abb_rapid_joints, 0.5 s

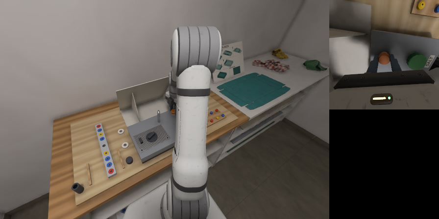R joints 28 22 113 0 46 49, 481 -222 96, 0 0 -100, -97 -22 0, 33. Torso joints 504. Base. Camera -3 110 660, 64 -35 -69, -48 -88 0
MoveAbsJ [27.9,21.9,112.5,0.3,45.5,49.0], vmax, fine, tool0;
g_MoveTo 32.9;
Set_torso [504.2];
Set_base [0.0,0.0,0.0];

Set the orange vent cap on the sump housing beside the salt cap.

MoveAbsJ [27.9,23.5,113.0,0.3,43.5,48.9], vmax, fine, tool0;
g_MoveTo 42.9;
